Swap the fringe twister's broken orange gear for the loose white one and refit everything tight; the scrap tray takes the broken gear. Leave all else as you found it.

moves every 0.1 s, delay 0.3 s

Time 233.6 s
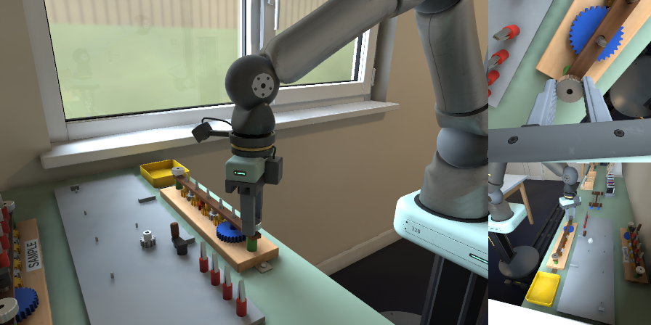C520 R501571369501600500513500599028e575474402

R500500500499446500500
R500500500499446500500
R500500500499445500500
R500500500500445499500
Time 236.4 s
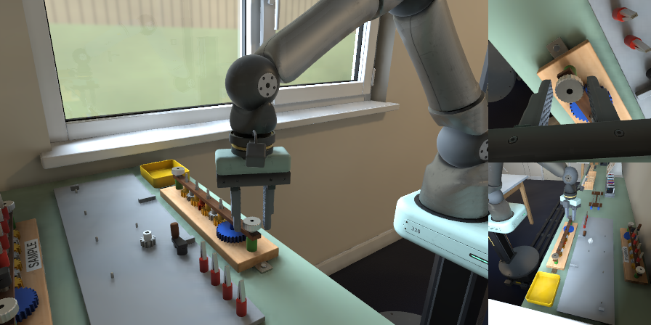C520 R501570369501600501400501509038e571474411

R500500500500555500500
R500500500500555500500
R500500500500554499500
R500500500500554499500e503501492
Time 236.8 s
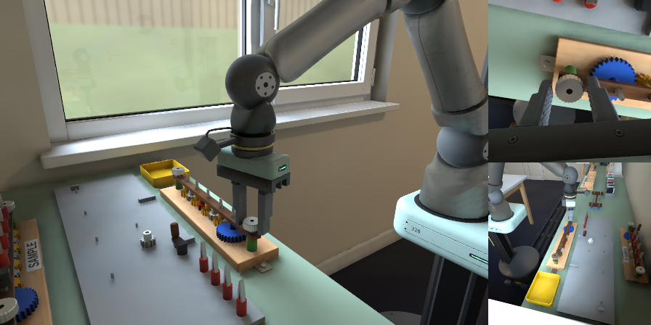C520 R501570369500600500440501580038e574473407

R500501500501554500500
R500500500501555500500
R500500499500554500500
R500500500500554500500
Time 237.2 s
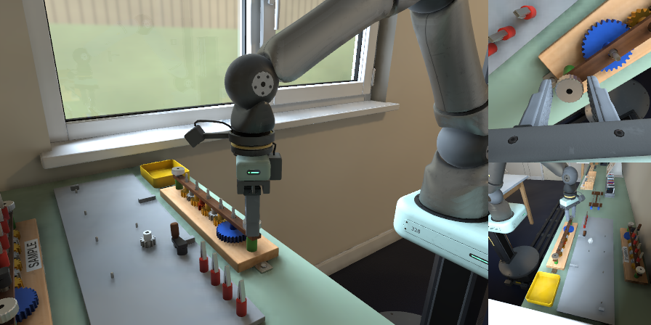C520 R501570369501600500519500598038e576474402

R500500500501554500500
R500500500501555500500
R500500500500555500500
R500500500500554500500
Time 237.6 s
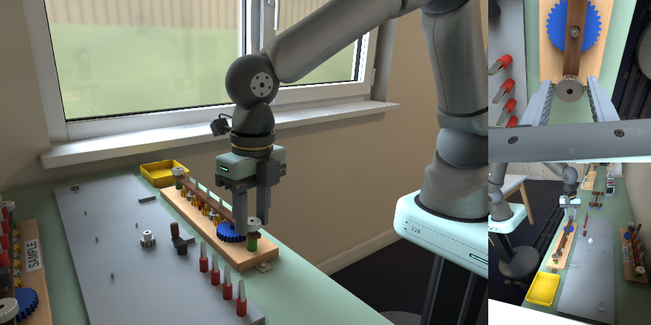C520 R501570369501600500585500552038e578474397

R500500500501554500500
R500500500501554500500
R500500500500542501500
R500500500500520501500
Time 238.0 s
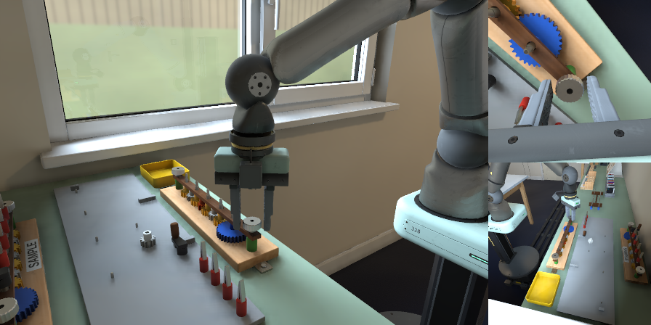C520 R501570369501600500596499471038e580475391

hold
hold
R500500500500500500462
hold
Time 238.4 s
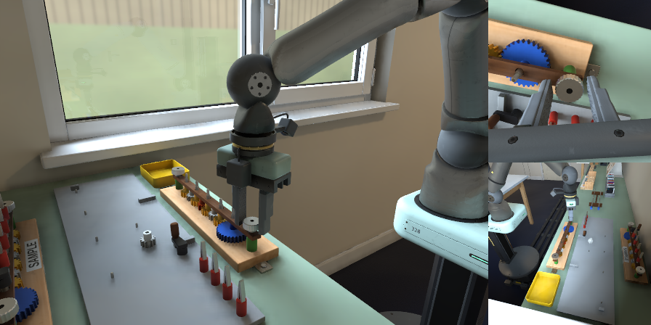C520 R501570369500600500578500437038e582476389

hold
hold
R500500500500496500500
R500500500500476500500
R500500500500456500500
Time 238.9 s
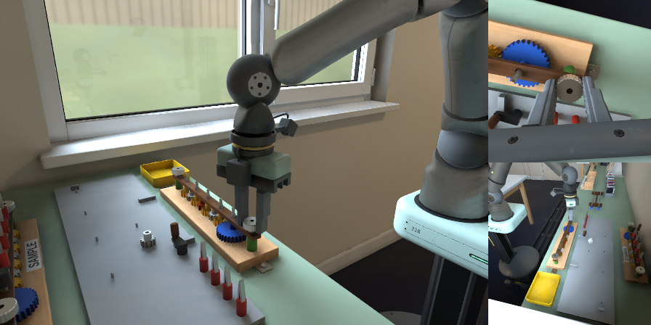C520 R501570369500600500578500437028e582476389

R500500500500447500500
R500500500500446500500
R500500500501446500500
R500500500501445500500
